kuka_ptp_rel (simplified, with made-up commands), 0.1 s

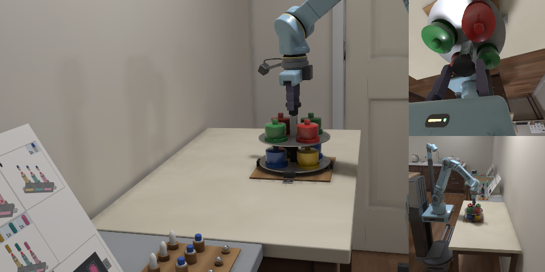R joints 16 16 -10 109 -15 65 141, 455 -180 1036, -1 0 -100, -11 -99 0, 47. Torso joints 488. Base. Camera 265 1160 1287, 31 -92 -24, -95 -30 -6

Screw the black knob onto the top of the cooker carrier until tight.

PTP_REL {A1 1.12, A2 0.28, A3 1.82, A4 -0.57, A5 -0.73, A6 0.16, A7 -9.62}
